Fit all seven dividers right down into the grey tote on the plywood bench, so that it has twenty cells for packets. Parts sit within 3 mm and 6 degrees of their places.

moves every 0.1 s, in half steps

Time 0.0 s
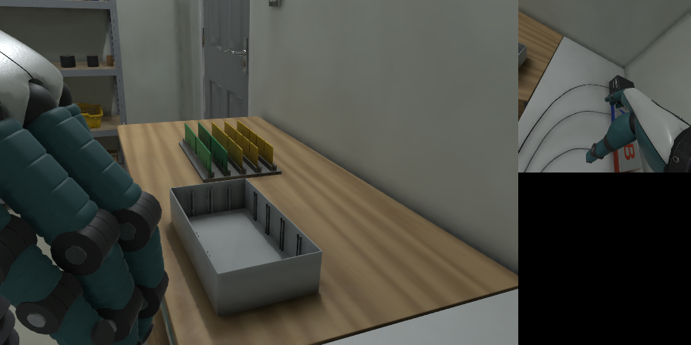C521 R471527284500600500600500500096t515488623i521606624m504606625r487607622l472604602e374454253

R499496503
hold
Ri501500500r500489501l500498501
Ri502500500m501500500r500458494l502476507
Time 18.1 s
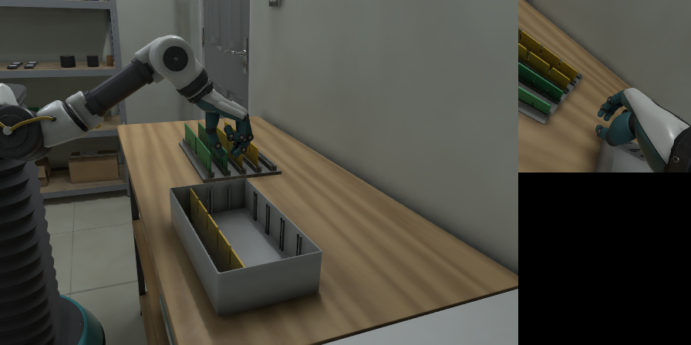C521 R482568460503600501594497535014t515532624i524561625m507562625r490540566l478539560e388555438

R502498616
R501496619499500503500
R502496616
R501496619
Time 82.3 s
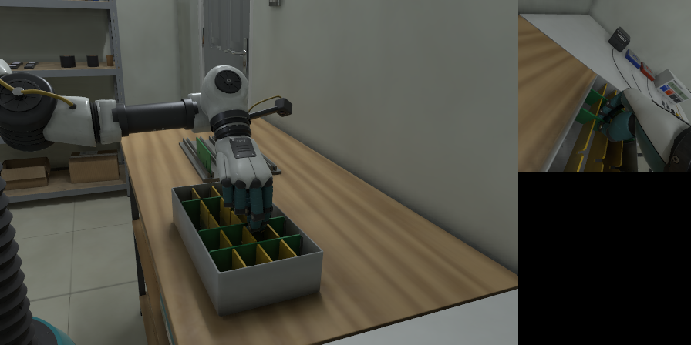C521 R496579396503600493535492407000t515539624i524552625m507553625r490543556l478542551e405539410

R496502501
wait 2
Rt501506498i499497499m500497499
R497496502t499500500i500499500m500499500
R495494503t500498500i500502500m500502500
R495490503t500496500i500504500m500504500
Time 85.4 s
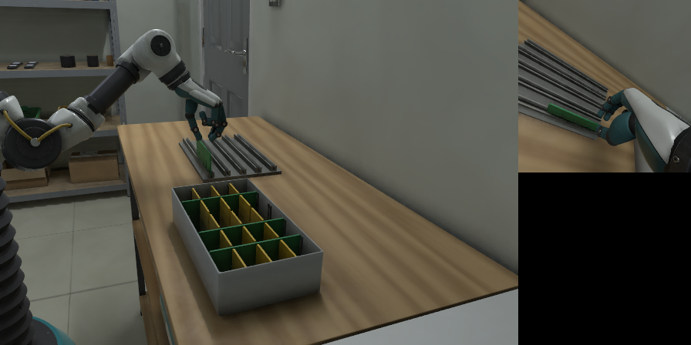C521 R465569491500600500597500526014t515532624i524561625m507562625r490540566l478539560e388562440

R470512582503474501500
R478510558503484501500
R485506529
R494500509500498500500
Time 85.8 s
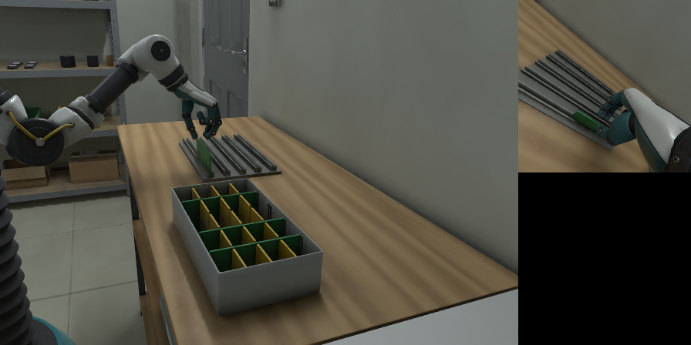C521 R461571501500600500594500535014t515532624i524561625m507562625r490540566l478539560e384564451

hold
hold
hold
R498506501
R500516500
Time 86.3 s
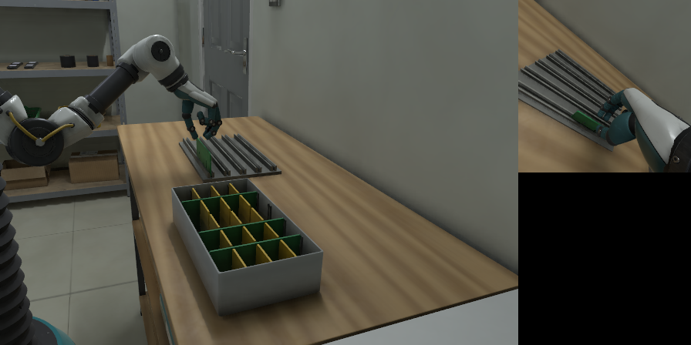C521 R461572501500600500593500536014t515532624i524561625m507562625r490540566l478539560e383564451

R499522498
R497520499t500504500i500495500m499495500
R497516499
R497512499t500504500i500495500m500495500
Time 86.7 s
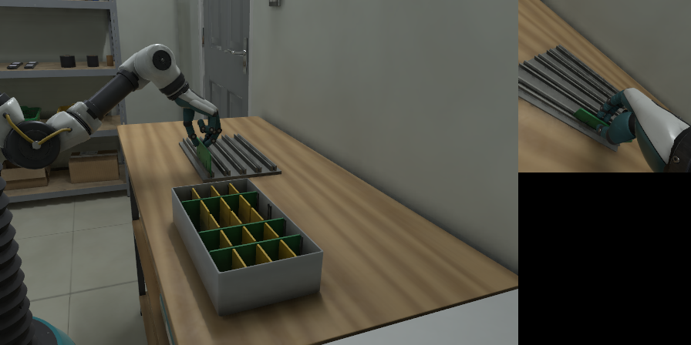C521 R462577501499600500593500536008t515535624i524558625m506558625r490540566l478539560e382565450

Rt500504500i500495500m500495500
Rt500504500i500495500m500495500
Rt500504500i499495500m500495500
Rt500501500i499499500m500499500
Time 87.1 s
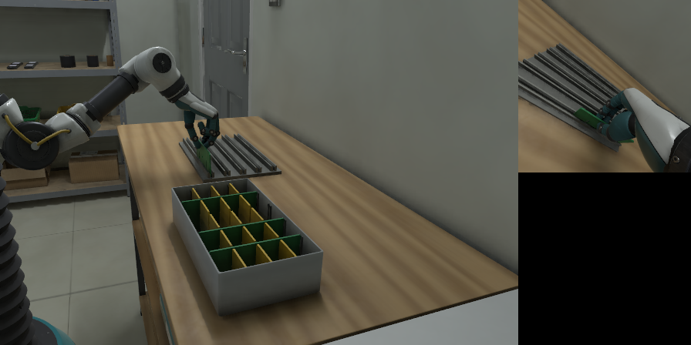C521 R462577501500600500593500536001t515538625i524553626m506553626r490540566l478539560e382565449

Rt501506498i499497499m500498499r500500499l501500499
R497494499t501511496i499496498m500496497r500500497l501500497
R497482499t502513495i499494497m499495496
R498466501r500500497
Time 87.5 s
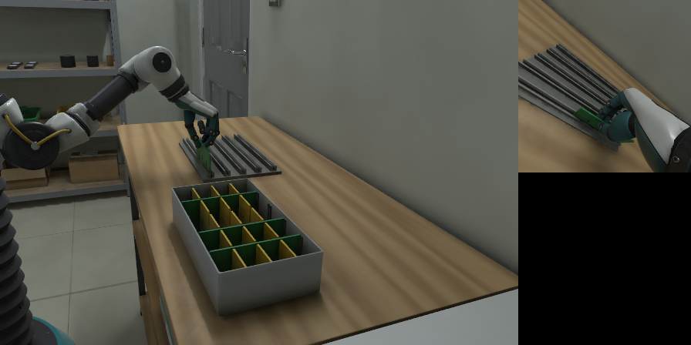C521 R462577501499600500594500535000t515539624i524553626m506553625r490540564l479539557e382565450

R497442502t501512496i498493497m499493497r500500497l501500497
R496428501
R497424499r500500497
R497432499m500494497r500500497l500500498
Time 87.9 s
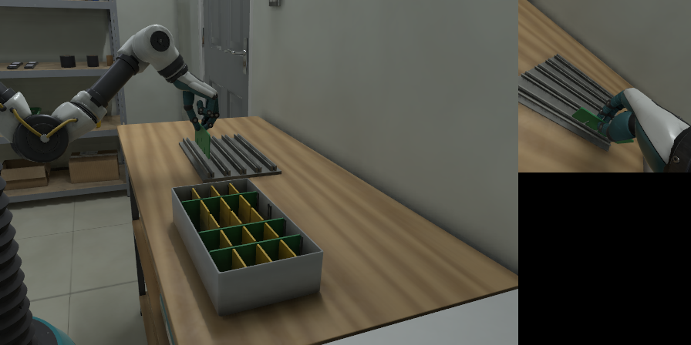C521 R462564501500600501593500536000t515539624i524553625m506553625r490540561l480539555e386561453

R498456501
hold
R497496499r500501498l500501499
hold
hold
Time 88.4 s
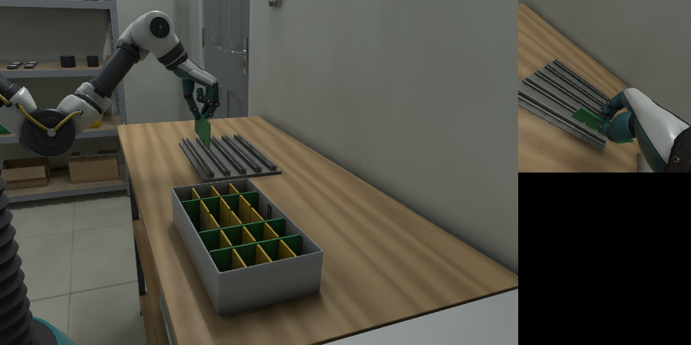C521 R462559501500600500593500536000t515539624i524553625m506553625r491541557l479540552e389559454

R505490478499510498500r499501499l500501499
R512482456499522498500
R518478436497532499500
R521482426496538501500r500501499l500501499
